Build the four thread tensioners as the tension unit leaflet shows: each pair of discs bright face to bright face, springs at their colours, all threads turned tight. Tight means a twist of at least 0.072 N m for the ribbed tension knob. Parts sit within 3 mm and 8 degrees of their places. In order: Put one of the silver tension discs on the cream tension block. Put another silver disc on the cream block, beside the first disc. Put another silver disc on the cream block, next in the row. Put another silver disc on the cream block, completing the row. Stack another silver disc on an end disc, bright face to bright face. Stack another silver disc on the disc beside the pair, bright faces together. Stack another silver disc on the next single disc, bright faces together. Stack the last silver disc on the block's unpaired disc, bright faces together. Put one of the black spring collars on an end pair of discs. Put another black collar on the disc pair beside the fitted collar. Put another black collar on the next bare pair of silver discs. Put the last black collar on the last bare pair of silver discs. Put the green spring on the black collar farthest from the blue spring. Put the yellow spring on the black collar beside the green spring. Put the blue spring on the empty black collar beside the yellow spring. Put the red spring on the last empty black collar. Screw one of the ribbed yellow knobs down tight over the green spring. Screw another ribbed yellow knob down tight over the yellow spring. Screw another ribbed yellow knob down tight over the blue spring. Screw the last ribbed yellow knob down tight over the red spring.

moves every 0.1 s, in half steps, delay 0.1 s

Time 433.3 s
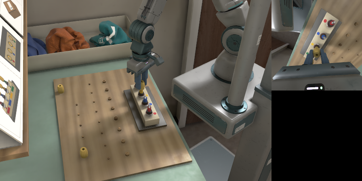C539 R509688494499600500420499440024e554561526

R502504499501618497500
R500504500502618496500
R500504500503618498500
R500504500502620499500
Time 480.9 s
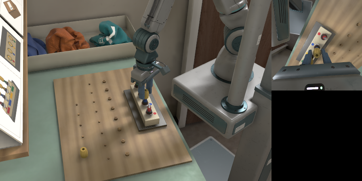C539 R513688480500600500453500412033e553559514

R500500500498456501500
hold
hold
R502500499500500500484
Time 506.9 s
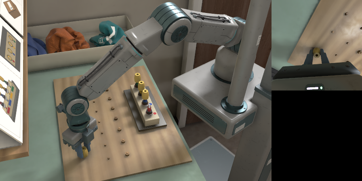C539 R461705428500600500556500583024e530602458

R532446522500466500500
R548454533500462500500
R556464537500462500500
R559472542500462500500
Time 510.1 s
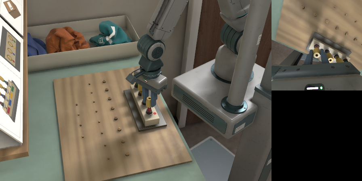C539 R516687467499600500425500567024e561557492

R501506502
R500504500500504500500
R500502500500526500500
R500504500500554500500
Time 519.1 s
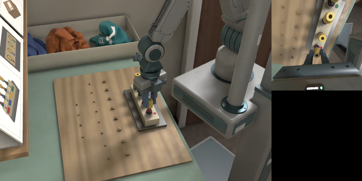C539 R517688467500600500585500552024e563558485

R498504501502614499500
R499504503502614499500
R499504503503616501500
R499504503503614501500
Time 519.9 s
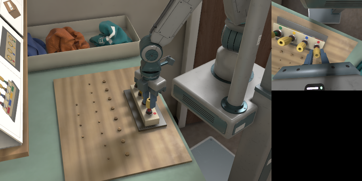C539 R517688467500600499559499419024e568559473

R499502503503512501509
R500502500
R502500499500500500500
R500500500
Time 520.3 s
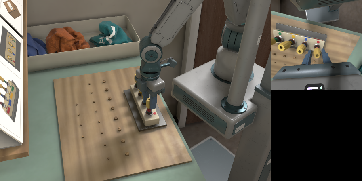C539 R517689467500600500555500416033e569560472

hold
hold
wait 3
R500500500500472500500
R500500500500442500500
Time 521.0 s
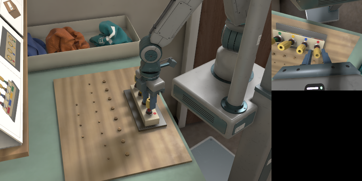C539 R516689467500600500556500417033e568560473

R501500502498414501500
R501500502497396499500
R503500501499386498500
R499500498500384500500
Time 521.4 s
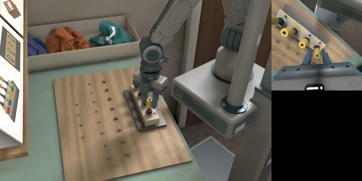C539 R517689467500600500594500466033e565559479

R499500498498384501500
R500498500497384499500e489496524
R501500502499384498500
R502500499500382500500
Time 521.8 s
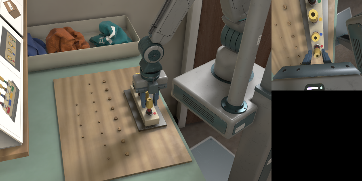C539 R516689467500600499589500545033e563558483

R500500500500384500500
R501498502498384501500
R500500500497384499500
R500500500499384498500
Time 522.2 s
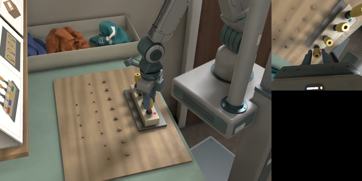C539 R517689467499600500528501596033e561557489

R500500500500384500500
R500500500498384501500
R503500501498384501500
R500500500500384500500
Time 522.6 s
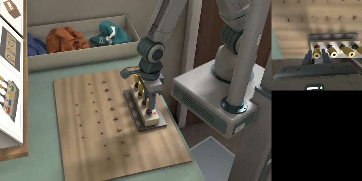C539 R516689467499600500450500586033e558558495

R500500500500384500500
R500500500499384498500
R501500502499384498500
R500498500498384501500
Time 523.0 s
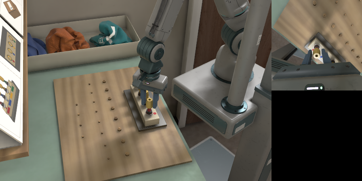C539 R517689467500600500403500523033e554559501

R500498500498384501500e488504525
R500500500498384501500
R500500500498384501500
R500500500498384501500
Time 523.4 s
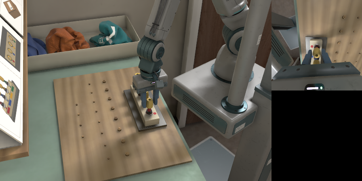C539 R516689467500600500417500445033e551560507

R500500500500384500500
R500500500500386500500
R500500500498402501500
R500498500498422501500
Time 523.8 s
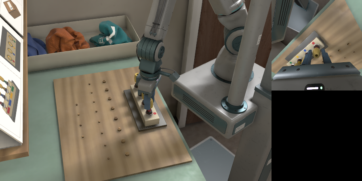C539 R516689467500600500482500402033e547563515

R502500499500456500500
R500500500500484500500
hold
R500498500500500500484
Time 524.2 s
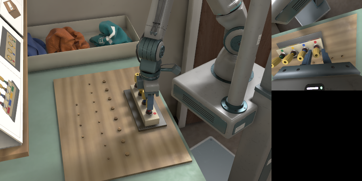C539 R516689467499600500509500400033e546564517

hold
hold
hold
hold
R500500500500500500504
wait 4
R500500500500528500500
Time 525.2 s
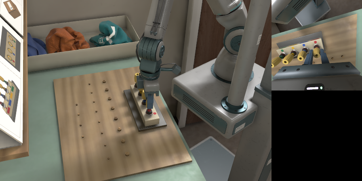C539 R516689467500600500509500400024e546564517

R500500500500558500500
R500500500500586500500
R500500500502602499500
R500500500502612499500
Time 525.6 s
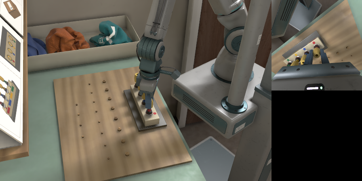C539 R516689467500600500457500410024e549561512

R500502500502614499500
R500502500502614499500
R500502500502614499500e521490460
R500502500502616499500
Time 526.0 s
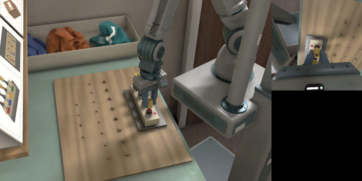C539 R516689467499600499405499468024e553559504

R500502500502616499500
R500502500502614499500
R500502500502614499500
R500502500502614499500
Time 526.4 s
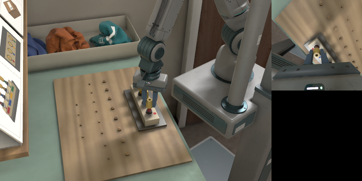C539 R517689467499600500411500546024e556558498

R500502500502614499500
R500502500502614499500
R500502500502614499500
R500502500502616499500
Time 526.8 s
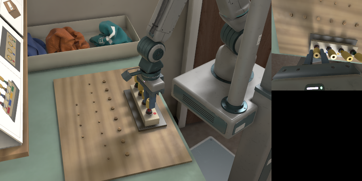C539 R517689467500600500471500596024e559558493

R500502500502616499500
R498502501502614499500
R498502501503614501500
R498502501503614501500
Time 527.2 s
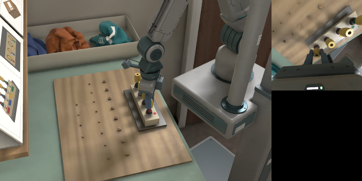C539 R517689467500600499549501587024e561558488

R498502501503614501500
R498502501503614501500
R498502501503616501500
R498502501502616499500
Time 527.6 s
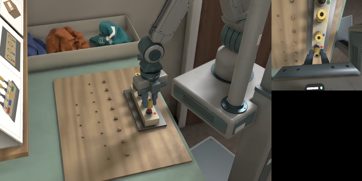C539 R517689467500600500597500525024e564558482

R498502501500614500500
R498502501502614499500e515508461
R498502501503612501500
R499502503503600501500
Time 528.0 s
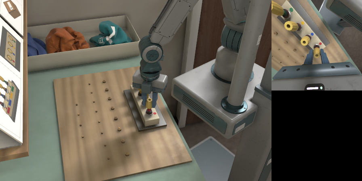C539 R517689467500600500585500448024e567559475

R498502501501582502500
R498502501501556502500
R498502501501530502510
R498502501501512502509
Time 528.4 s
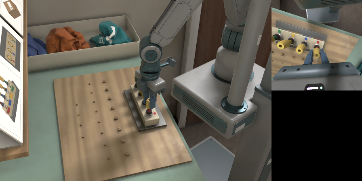C539 R517689467500600499557499418027e568560472

R501502502
hold
hold
hold
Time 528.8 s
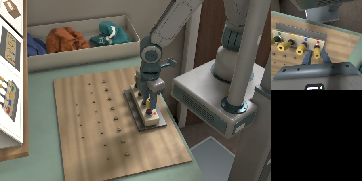C539 R516689467499600500555500416033e569560472

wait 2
R500500500500472500500
R500500500500442500500
R500500500499412498500
R500500500499396498500
